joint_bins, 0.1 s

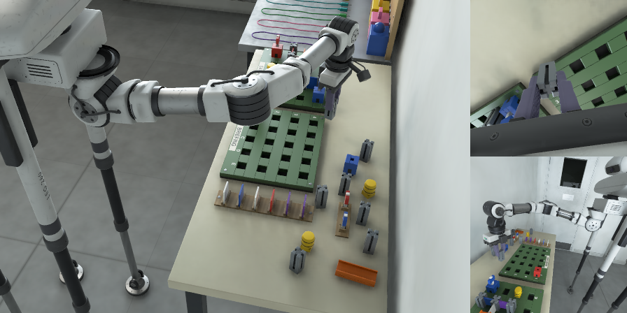R joints 7 100 -92 73 -80 90 -93, 776 308 934, 1 1 -100, -36 -93 -1, 23. Torso joints 606. Base. Camera 760 -872 1807, -16 71 -69, 98 22 0

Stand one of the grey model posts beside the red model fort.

132 129 131 142 130 129 129 0 128 128 128 128
